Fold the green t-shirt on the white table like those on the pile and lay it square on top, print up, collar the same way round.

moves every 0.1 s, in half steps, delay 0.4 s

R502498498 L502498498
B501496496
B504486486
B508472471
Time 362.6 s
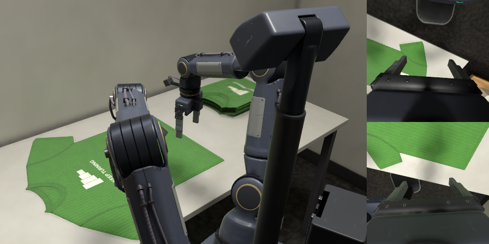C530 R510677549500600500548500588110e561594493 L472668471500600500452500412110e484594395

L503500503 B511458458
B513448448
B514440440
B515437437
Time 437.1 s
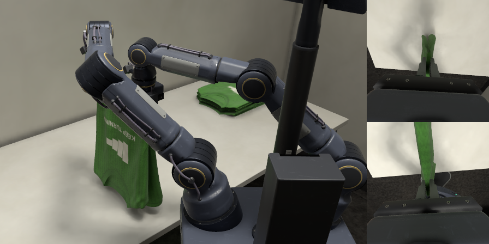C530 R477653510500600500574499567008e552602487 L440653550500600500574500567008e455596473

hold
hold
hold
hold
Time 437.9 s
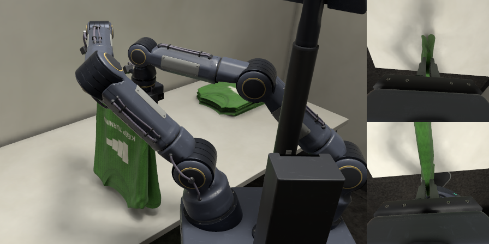C530 R477653510500600500574499567008e552602487 L440653550500600500574500567008e455596473

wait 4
B503499500
B508496500
B514493500
B520490500
B526488500
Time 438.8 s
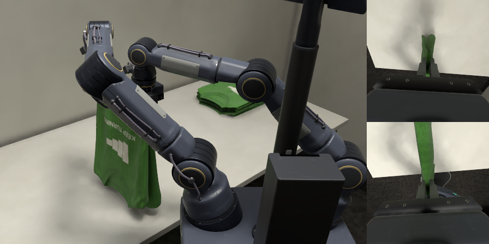C530 R477653510500600501574499567008e552602487 L440653550500600500574500567008e455596474

B532484500
L502498502 B537482500
B542479500
B547477501
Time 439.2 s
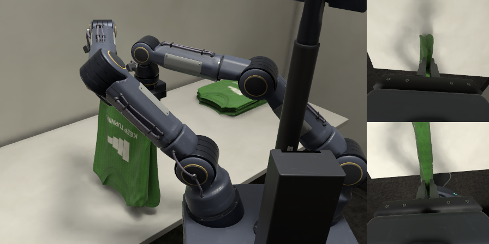C530 R480653516500600501574499567008e555602495 L443653557500600500574500567008e458596481

B552475501
B556473501
B558472500
B562470500
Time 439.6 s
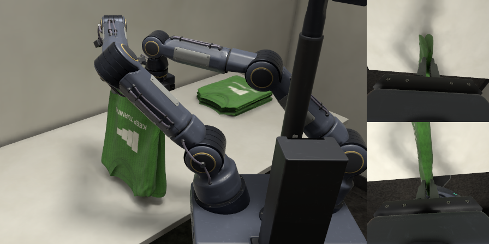C530 R488653535500600501574499567008e563602512 L451653575500600500574500567008e466596498

B566468500
B567468501
B569466501
B570466501
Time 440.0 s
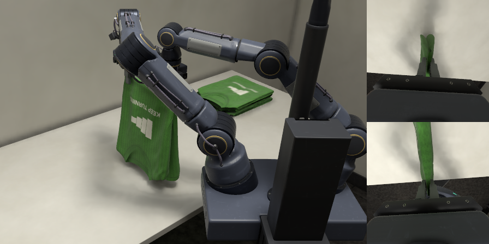C530 R497653555500600501574499567008e573602536 L460653595500600500574500567008e476596522

B571465500
B569467500
B569467501
B569467501
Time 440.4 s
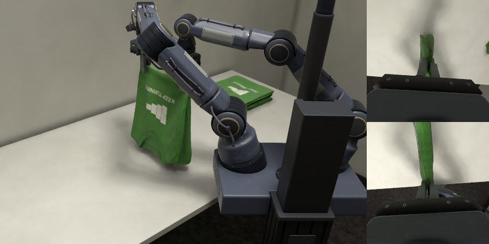C530 R509653583500600501574499567008e586602565 L472653623500600500574500567008e489596551

B567467500
B566468500
B562470501
B559471501
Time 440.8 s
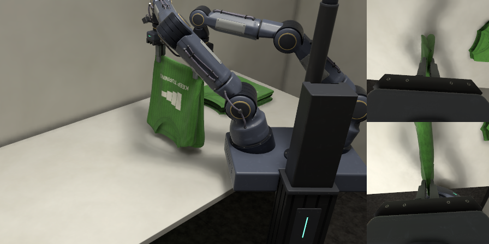C530 R522653612500600500574500568008e598602593 L485653653500600500574500568008e501596579

B555473500
B553475500
B549477501
B543479501
